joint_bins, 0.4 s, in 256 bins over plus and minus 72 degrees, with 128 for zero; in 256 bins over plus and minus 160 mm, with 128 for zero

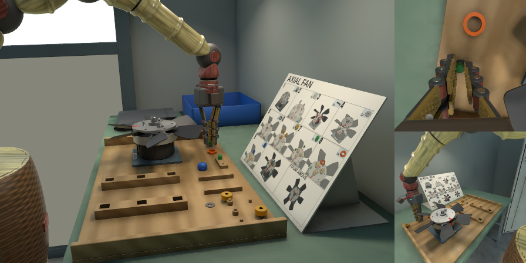R joints -14 36 24 65 0 54 93, 719 168 39, -1 0 -100, -98 -18 1, 11. Torso joints 146. Base. Camera 416 -909 387, 23 93 -28, 97 -24 -3

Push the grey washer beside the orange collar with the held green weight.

130 135 124 120 128 133 126 12 128 128 128 128
